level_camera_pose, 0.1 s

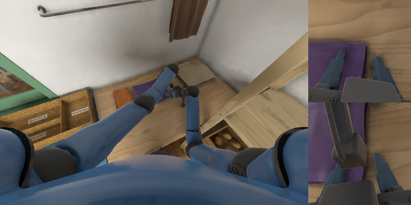R 116 641 486, -46 72 51, 83 15 54, 51. L 56 641 620, -27 86 43, 94 15 29, 52. Base. Head 0 58. Camera 1464, 0 85 53, 100 0 0
R529660372454572551583515554051 L514660405473586543594515529052 B500500500 E500500

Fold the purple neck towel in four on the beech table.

R529661372454573551583515554046 L514660405473586543595515529045
